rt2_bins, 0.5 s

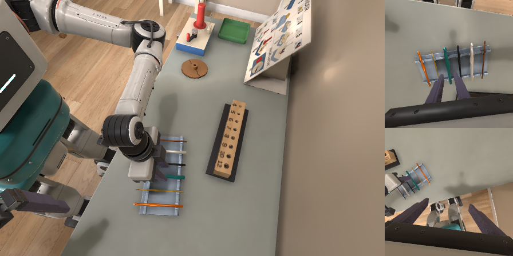R 280 -221 254, 4 9 -99, -52 -85 -10, 128. L 457 -4 78, 24 4 -97, -15 99 0, 31. Base. Camera 542 -174 678, -4 49 -87, 98 20 7

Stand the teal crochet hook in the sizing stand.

0 128 128 128 128 128 128 0 128 128 117 128 128 130 199 128 128 128
